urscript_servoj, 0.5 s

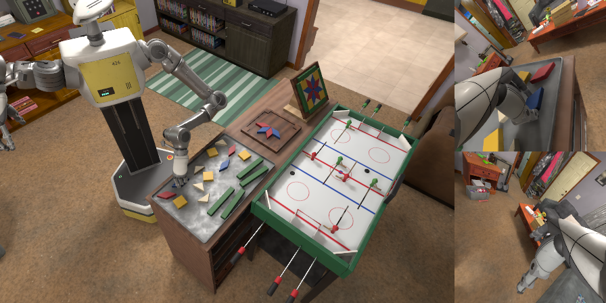R joints 90 115 -55 134 -85 89 -113, 376 -369 436, -1 0 -100, 91 -42 0, 104, tips 9 -10 133, 25 112 135, 7 113 135, -11 113 131. L joints 26 40 -53 121 20 -71 44, 549 115 25, 1 0 -100, -89 45 -1, 17, tips 15 -28 134, 17 -76 135, 7 -47 73, -11 -44 65. Torso joints 746. Base. Camera 1293 -21 1129, -56 30 -77, 46 89 0
servoj([1.5750, 2.0076, -0.9520, 2.3408, -1.4861, 1.5604, -1.9648]) # right
rq_move(0) # right
set_thumb([0.009, -0.010, 0.133]) # right
set_index([0.025, 0.112, 0.135]) # right
set_middle([0.007, 0.113, 0.135]) # right
set_ring([-0.011, 0.113, 0.131]) # right
servoj([0.4593, 0.6963, -0.9207, 2.1148, 0.3468, -1.2345, 0.7609]) # left
rq_move(213) # left
set_thumb([0.015, -0.028, 0.134]) # left
set_index([0.017, -0.076, 0.135]) # left
set_middle([0.007, -0.047, 0.073]) # left
set_ring([-0.011, -0.044, 0.065]) # left
set_torso([0.746])
set_base([0.000, 0.000, 0.0000])

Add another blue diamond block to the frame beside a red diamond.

servoj([0.4800, 0.7378, -0.8213, 2.2688, 0.3829, -1.4847, 0.9148]) # left
rq_move(248) # left
set_thumb([0.015, -0.035, 0.133]) # left
set_index([0.017, -0.070, 0.134]) # left
set_middle([0.007, -0.048, 0.069]) # left
set_ring([-0.011, -0.045, 0.062]) # left
